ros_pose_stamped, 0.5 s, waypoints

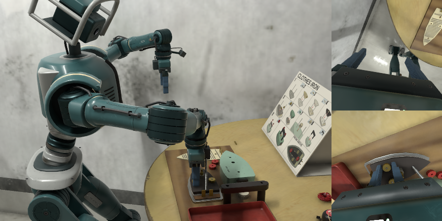R 387 -178 831, 0 0 -100, 9 100 0, 28. L 341 297 1009, 0 1 -100, 0 -100 -1, 110. Base. Camera 203 -1235 1467, 9 93 -35, 99 -10 -4
right_pose: {position: {x: 0.3874, y: -0.1785, z: 0.8315}, orientation: {x: -0.044, y: -0.999, z: 0.001, w: 0.002}}
right_gripper: {position: 0.0278}
left_pose: {position: {x: 0.3405, y: 0.2971, z: 1.0085}, orientation: {x: -1.000, y: 0.000, z: 0.001, w: 0.003}}
left_gripper: {position: 0.1100}
base: {forward: 0.0000, left: 0.0000, turn_left: 0.000}

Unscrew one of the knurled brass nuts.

right_pose: {position: {x: 0.3872, y: -0.1787, z: 0.8313}, orientation: {x: -0.245, y: -0.969, z: 0.000, w: 0.002}}
left_pose: {position: {x: 0.3404, y: 0.2970, z: 1.0083}, orientation: {x: -1.000, y: 0.000, z: 0.001, w: 0.003}}
base: {forward: -0.0002, left: 0.0001, turn_left: 0.000}
